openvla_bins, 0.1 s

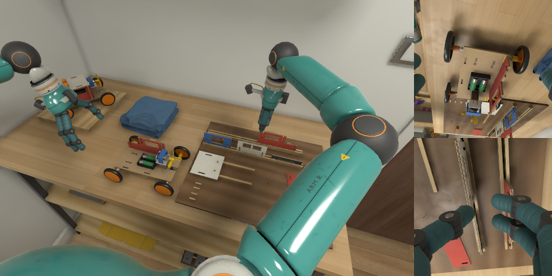R 188 -46 728, -4 71 71, 36 -65 67, 17, tips 0 -17 145, 12 16 146, -12 16 146. L -358 -25 658, 32 69 65, 11 -70 70, 120, tips 0 69 145, 12 -68 146, -12 -68 146. Base. Camera 621, 3 -71 -71

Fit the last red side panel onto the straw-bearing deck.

145 132 139 131 126 124 36 128 128 128 128 128 128 128 128 128 128 128 128 128 128 128 241 128 128 128 128 128 128 128 128 128 128 128 128
